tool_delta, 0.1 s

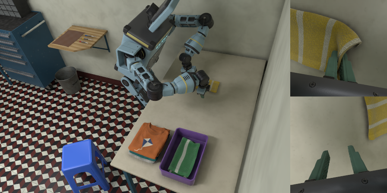R 246 1219 1189, 13 96 25, 46 -28 84, 40. L 196 1311 1448, 22 97 -10, -89 24 40, 7. Base. Camera 2118, -10 70 70, 99 13 0

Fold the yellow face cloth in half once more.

R500500500 L501495487500500500499
